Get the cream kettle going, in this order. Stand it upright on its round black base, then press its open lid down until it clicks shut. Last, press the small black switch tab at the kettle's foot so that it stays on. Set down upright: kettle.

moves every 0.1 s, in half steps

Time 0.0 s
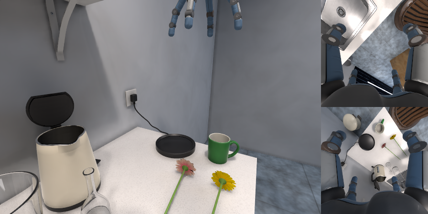C517 R537477392500600500447500415195t500390679i609500679m500609679r391500679e633423430 L480499190500600500553500585195t500610679i610500679m500390679r390500679e513431288

R503498499 L503498499
R493506492499504502500t500505500i495500500m500495500r505500500
R476518481500508504500
R455532469499514509500t500504500i496500500m500496500r504500500 L501500498
R440542460498520511500t500503500i496500500m500496500r504500500e450522490
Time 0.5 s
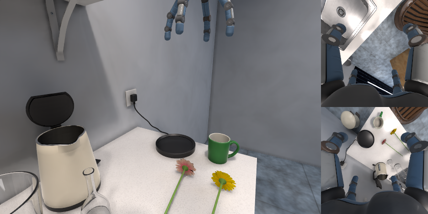C517 R529482388496600499441497420189t500396679i604500679m500604679r396500679e629425429 L480499190500600500553500585195t500610679i610500679m500390679r390500679e513431288

R431548455497522512500t500503500i496500500m500496500r504500500e444524486
R427550451496524514500t500503500e443524483
R427550451496524514500t500501500i501500500m500501500r499500500
R429550452498524515500t500504502i491500502m500492502r509500502
R429550452498524515500t500501500i499500500m500499500r501500500
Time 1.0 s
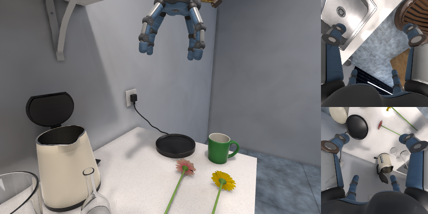C517 R508497375485599499425488435177t500401680i597500680m500598680r403500680e614432424 L480499190500600500553500585195t500610679i610500679m500390679r390500679e513431288

R429552452497524517500t500503500i495500501m500494501r505500501e442532476
R429550452497524517500t500509501i488500502m500487502r512500502e444526472
R429552452498524515500t500501500i499500500m500499500r501500500e442530469
R429552452496524514500t500496499i506500498m500507498r494500498e438534464
R428550453497524517500
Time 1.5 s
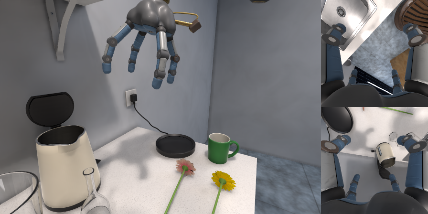C517 R490510363474597501415478452172t500403680i594500681m500594681r406500681e598439416 L480499190500600500553500585195t500610679i610500679m500390679r390500679e513431288

R428550453497524517500
R429550452498524515500 L504498500
R429552452498524515500e440536449
R428552453498524515500e442536445
R428550453498524515500e442544441
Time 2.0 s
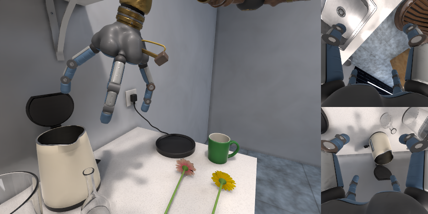C517 R467525349462592507410465475180t500400679i599500679m500600679r401500679e582448403 L480500190500600500553500585195t500610679i610500679m500390679r390500679e513431288

R429550452498524515500e446548438
R432550454498522515500e449546436
R435548457498522515500e451540432 Le501508503
R447540464497518512500e459536439
R461524475498512511500
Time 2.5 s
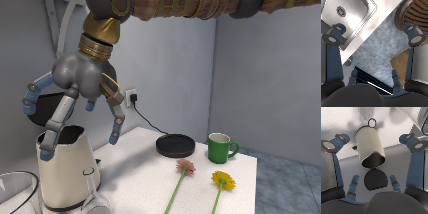C517 R449537339455588512411456493180t500400679i599500679m500600679r401500679e569458386 L479500190500600500553500585195t500610679i610500679m500390679r390500679e513431288

R481512489500508507500
R496502495
hold
hold
hold
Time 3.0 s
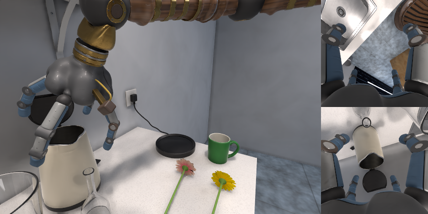C517 R447539337453587514412453496180t500400679i599500679m500600679r401500679e567460383 L480499190500600500553500585195t500610679i610500679m500390679r390500679e513431288

hold
hold
R506496501
hold
hold
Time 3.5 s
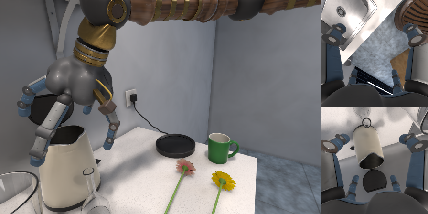C517 R447539337453587514412453496180t500400679i599500679m500600679r401500679e567460383 L480500190500600500553500585195t500610679i610500679m500390679r390500679e513431288

hold
hold
R490510510498500499500t500505500i497500500m500497500r503500500
R475526523495500497500t500510500i491500500m500491500r509500500
R462542533494498494500t500512500i488500500m500488500r512500500
R456550539494498494500t500509500i488500500m500488500r512500500
